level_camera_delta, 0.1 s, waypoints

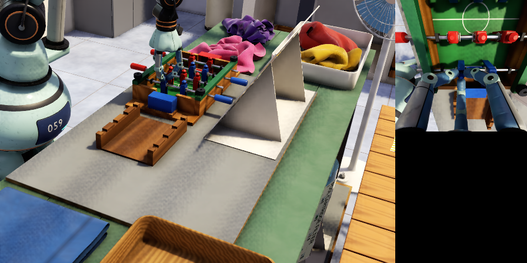R -62 626 1354, 0 100 0, 59 0 -81, 11, tips 0 -14 147, 12 7 147, -11 7 146. Base. Camera 726, 3 52 85, 100 -6 0

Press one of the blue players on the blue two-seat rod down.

R500500500500501500507t500497500i504502500m496502500 B500500500
